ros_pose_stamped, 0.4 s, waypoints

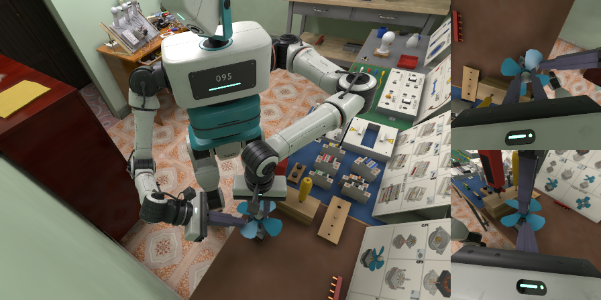R 471 -54 93, 13 82 -56, 99 -15 0, 0. L 469 7 119, 0 0 -100, -31 -95 0, 26. Base. Camera 757 -95 759, -66 7 -75, 22 97 -10
right_pose: {position: {x: 0.4709, y: -0.0536, z: 0.0928}, orientation: {x: -0.670, y: -0.575, z: -0.356, w: 0.306}}
right_gripper: {position: 0.0000}
left_pose: {position: {x: 0.4687, y: 0.0066, z: 0.1187}, orientation: {x: -0.988, y: 0.158, z: -0.002, w: 0.001}}
left_gripper: {position: 0.0262}
base: {forward: 0.0000, left: 0.0000, turn_left: 0.000}

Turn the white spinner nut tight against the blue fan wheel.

right_pose: {position: {x: 0.4707, y: -0.0534, z: 0.0926}, orientation: {x: -0.670, y: -0.575, z: -0.356, w: 0.306}}
left_pose: {position: {x: 0.4688, y: 0.0075, z: 0.1187}, orientation: {x: -0.828, y: 0.560, z: 0.001, w: 0.001}}
left_gripper: {position: 0.0204}
base: {forward: -0.0002, left: 0.0000, turn_left: 0.000}
